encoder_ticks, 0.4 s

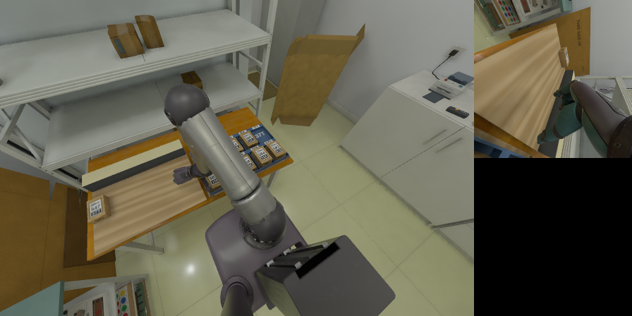R joints -17 51 -4 122 -44 -48 -44, 481 188 865, 62 1 -79, -3 100 0, 62, tips 15 -7 124, 15 97 126, 7 43 74, -10 40 66, -22 39 60. Torso joints 746. Base. Camera 5 121 1620, 49 -27 -83, -47 -88 0
1859,2623,2004,3439,1551,1507,1553,62,15,-7,124,15,97,126,7,43,74,-10,40,66,-22,39,60,746,0,0,2048

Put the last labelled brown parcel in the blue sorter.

1715,2646,2054,3318,1715,1629,1554,62,15,-7,125,15,100,125,7,43,74,-10,40,66,-21,39,60,746,0,0,2048
